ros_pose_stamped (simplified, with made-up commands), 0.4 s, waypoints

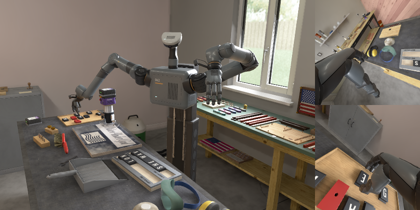R 170 -822 42, -1 -2 -100, -39 -92 2, 54, tips 17 11 123, 27 82 125, 6 82 125, -13 40 67. L 427 413 375, 0 0 -100, -90 -43 -1, 96, tips 17 13 122, 29 -106 123, 6 -107 125, -18 -107 121. Base. Camera 1567 860 674, -81 -52 -27, -54 84 1
right_pose: {position: {x: 0.1697, y: -0.8220, z: 0.0418}, orientation: {x: 0.980, y: -0.199, z: -0.004, w: 0.010}}
right_gripper: {position: 0.0541}
right_thumb: {thumb_x: 0.0166, thumb_y: 0.0113, thumb_z: 0.1234}
right_index: {index_x: 0.0267, index_y: 0.0819, index_z: 0.1246}
right_middle: {middle_x: 0.0056, middle_y: 0.0821, middle_z: 0.1246}
right_ring: {ring_x: -0.0131, ring_y: 0.0405, ring_z: 0.0668}
left_pose: {position: {x: 0.4268, y: 0.4132, z: 0.3748}, orientation: {x: -0.847, y: 0.532, z: -0.001, w: 0.003}}
left_gripper: {position: 0.0960}
left_thumb: {thumb_x: 0.0169, thumb_y: 0.0126, thumb_z: 0.1220}
left_index: {index_x: 0.0291, index_y: -0.1060, index_z: 0.1235}
left_middle: {middle_x: 0.0056, middle_y: -0.1069, middle_z: 0.1246}
left_ring: {ring_x: -0.0180, ring_y: -0.1070, ring_z: 0.1210}
base: {forward: 0.0000, left: 0.0000, turn_left: 0.000}

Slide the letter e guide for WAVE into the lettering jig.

right_pose: {position: {x: 0.1688, y: -0.8214, z: 0.0244}, orientation: {x: 0.980, y: -0.199, z: -0.004, w: 0.010}}
right_gripper: {position: 0.0546}
right_thumb: {thumb_x: 0.0165, thumb_y: 0.0113, thumb_z: 0.1233}
right_index: {index_x: 0.0266, index_y: 0.0818, index_z: 0.1247}
right_middle: {middle_x: 0.0056, middle_y: 0.0818, middle_z: 0.1246}
right_ring: {ring_x: -0.0131, ring_y: 0.0405, ring_z: 0.0669}
left_pose: {position: {x: 0.4269, y: 0.4130, z: 0.3746}, orientation: {x: -0.847, y: 0.532, z: 0.000, w: 0.003}}
